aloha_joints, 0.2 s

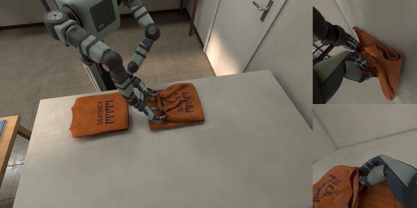R joints 81 -2 2 78 -8 70 67, 590 -131 837, 67 65 -36, 70 -72 0, 18, tips 13 24 104, 18 54 105, 4 55 105, -10 55 102. L joints 61 -7 56 79 20 93 -109, 462 -37 834, 65 63 -43, -70 72 0, 20, tips 13 -23 105, 17 -55 106, 3 -56 106, -11 -56 102. Torso joints 824. Base. Camera 843 -540 1701, -32 43 -84, 82 57 -2
[1.071, -0.119, 0.986, 1.385, 0.348, 1.629, -1.902, 0.24, 0.013, -0.023, 0.105, 0.017, -0.055, 0.106, 0.003, -0.056, 0.106, -0.011, -0.056, 0.102, 1.414, -0.040, 0.027, 1.365, -0.142, 1.227, 1.162, 0.23, 0.013, 0.024, 0.104, 0.018, 0.054, 0.105, 0.004, 0.055, 0.105, -0.010, 0.055, 0.102, 0.824, 0.000, 0.000, 0.000]

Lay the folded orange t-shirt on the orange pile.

[1.065, -0.111, 0.986, 1.409, 0.351, 1.652, -1.899, 0.29, 0.013, -0.020, 0.105, 0.017, -0.058, 0.106, 0.003, -0.059, 0.106, -0.011, -0.059, 0.102, 1.414, -0.037, 0.002, 1.363, -0.160, 1.225, 1.169, 0.30, 0.013, 0.020, 0.104, 0.018, 0.058, 0.105, 0.004, 0.059, 0.105, -0.010, 0.059, 0.102, 0.824, 0.000, 0.000, 0.000]
